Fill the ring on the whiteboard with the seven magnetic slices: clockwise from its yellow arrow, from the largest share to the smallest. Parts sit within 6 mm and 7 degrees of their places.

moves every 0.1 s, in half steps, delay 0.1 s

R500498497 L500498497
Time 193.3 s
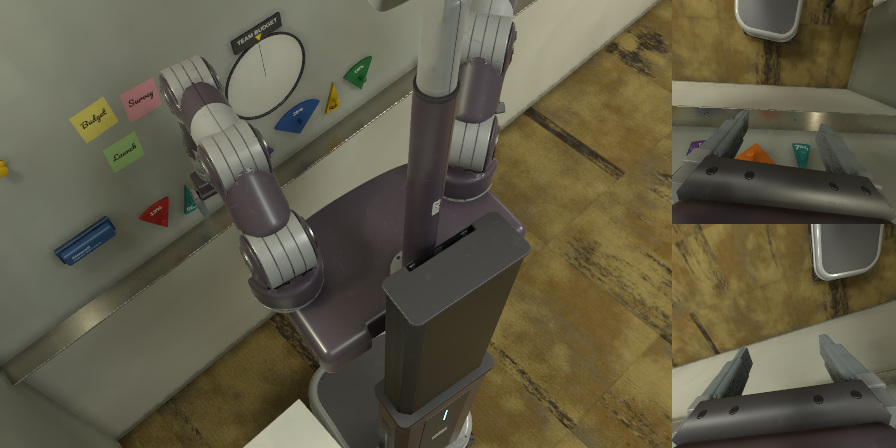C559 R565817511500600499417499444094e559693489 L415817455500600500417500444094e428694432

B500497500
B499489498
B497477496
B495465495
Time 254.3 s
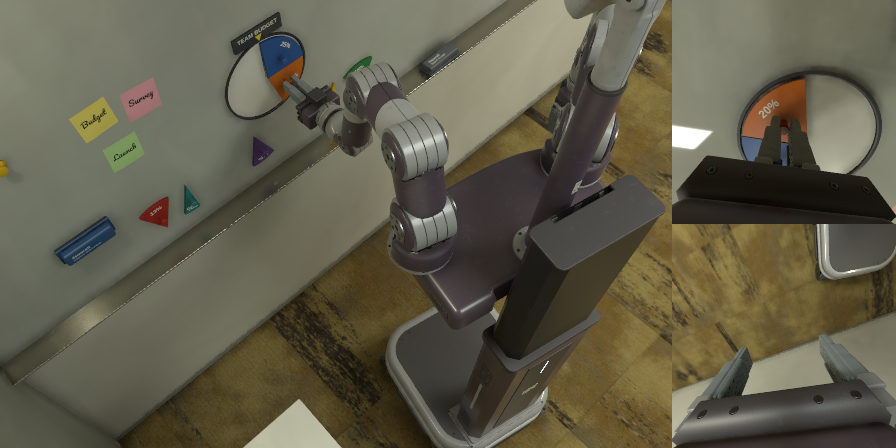C559 R636849536500600499413499450094e628725515 L454785520433500575425500433014e503721453

hold
L499498494
hold
hold
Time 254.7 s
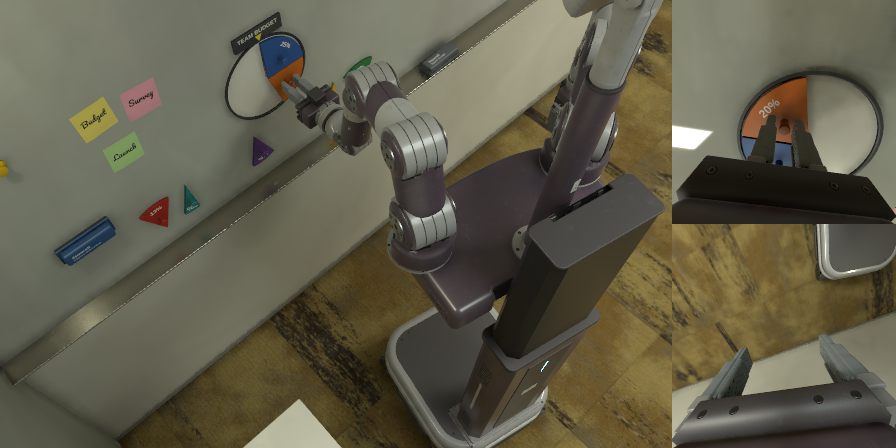C559 R635849536500600499413499450094e628725515 L454785520433500575425500433024e503721453

L500498497
hold
L502498494
L517498478
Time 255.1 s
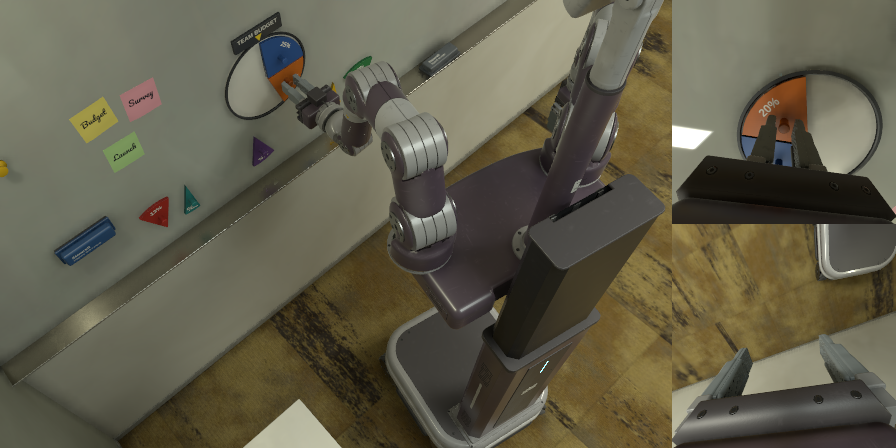C559 R635849536500600499413499450094e628725515 L454785520433500575425500433024e503721453

L533500464502500497500
L537508478515500484500
L537518501530500468500
L540534526549500447500
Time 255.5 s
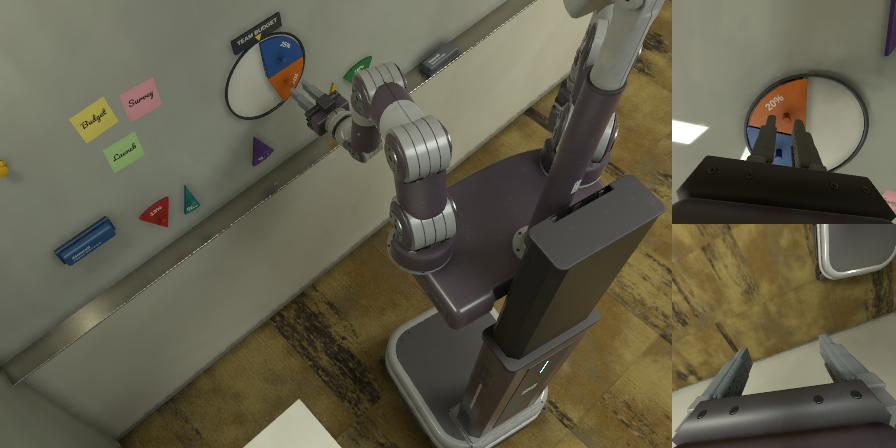C559 R636849536500600499413499450094e628725515 L461786517433500575426515434024e508721453

L548544540564500431500
L553546543570500423500
L554546544572502419500
L553546543572502419500
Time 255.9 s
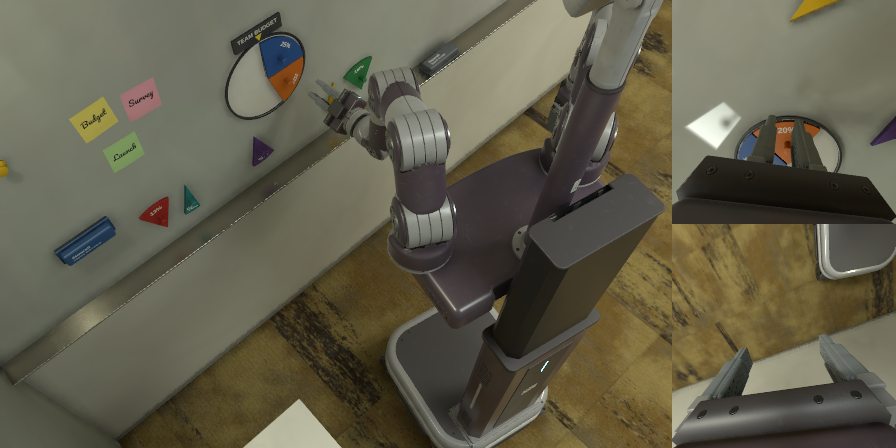C559 R636849536500600499413499450094e628725515 L472796526433499574452577458024e515732460

L553546543572502419500
L553546543572502419500
L553548546572502419500
L553548546571502421500
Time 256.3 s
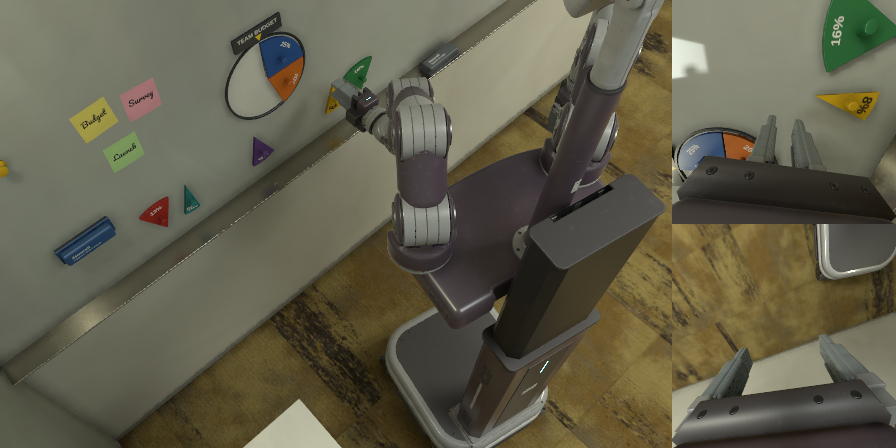C559 R636849536500600499413499450094e628725515 L484808537433499574514598514024e523744464

L553546543571502421500
L553546543572502419500
L554546544571502418500
L553546546570502420500
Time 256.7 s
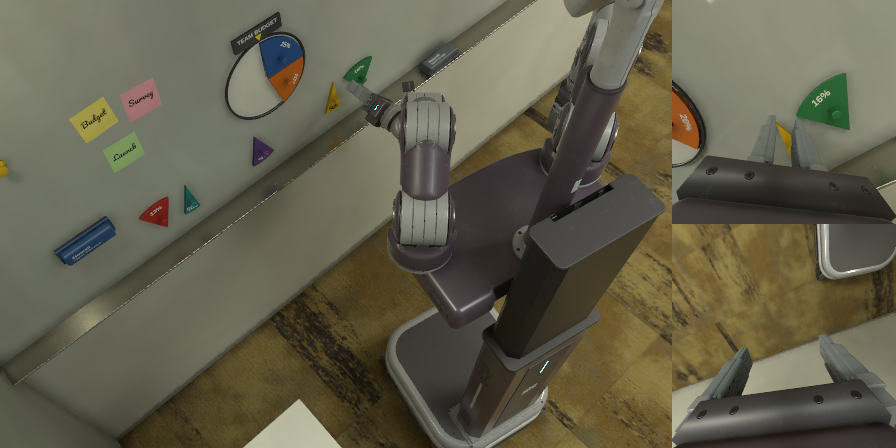C559 R636849536500600499413499450094e628725515 L494817546432499574556564552024e530758467

L549544545569502424500
L538538539557502436500
L524526531541502453500
L510510520522502474500
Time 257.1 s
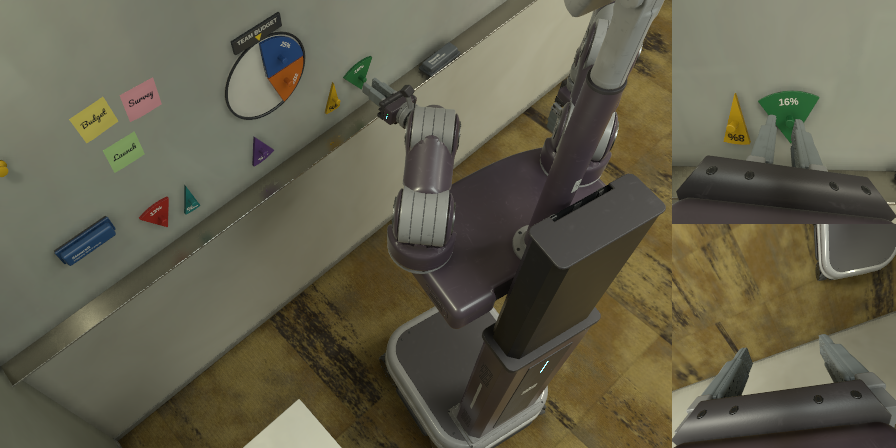C559 R636849536500600499413499450094e628725515 L503825555432500574574504568024e535772468

hold
L497498500501502498500
hold
hold
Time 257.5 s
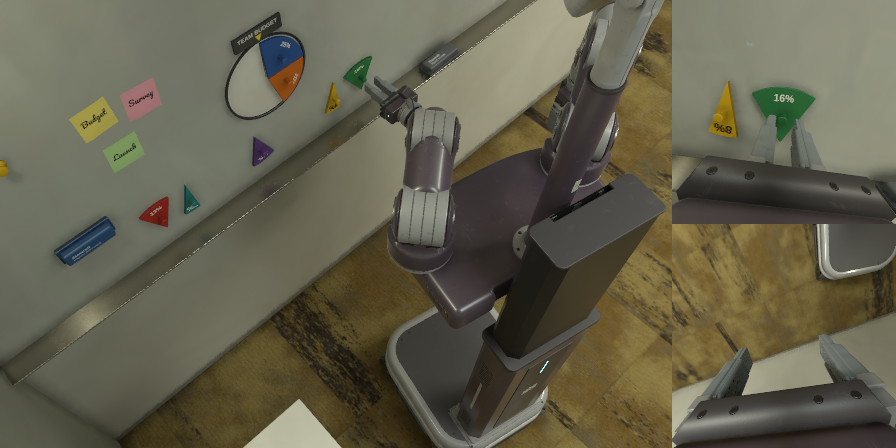C559 R636849536500600499413499450094e628725515 L503825556433500574574502567024e535773468

hold
L485500509498500503500
L474502520496500505500
L472502524
L477500520499502502489
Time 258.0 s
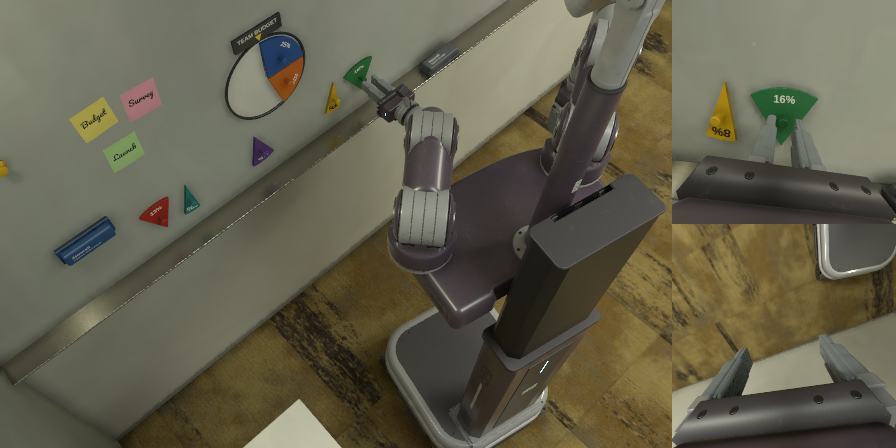C559 R636849536500600499413499450094e628725515 L499826559433500574574504567024e532776469

L486496512
L494496505
L496496502501500498497
hold
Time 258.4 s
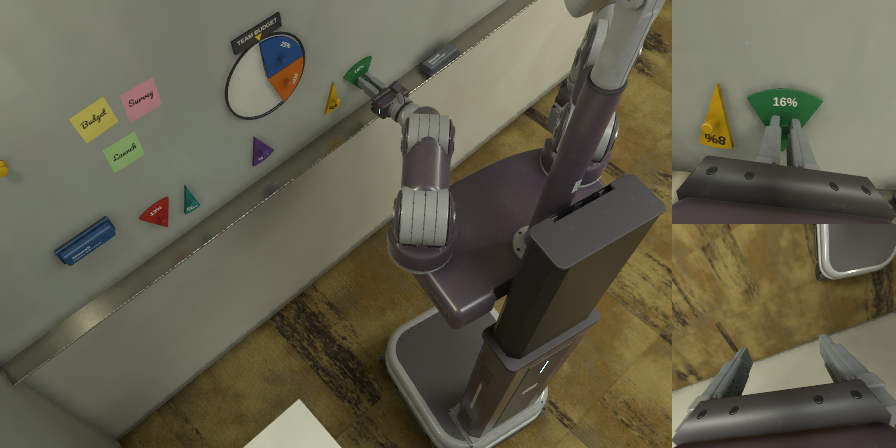C559 R636849536500600499413499450094e628725515 L497826561433500575574505567014e531777470

L497496500
L501496496
L512496484
L523494467498500503493
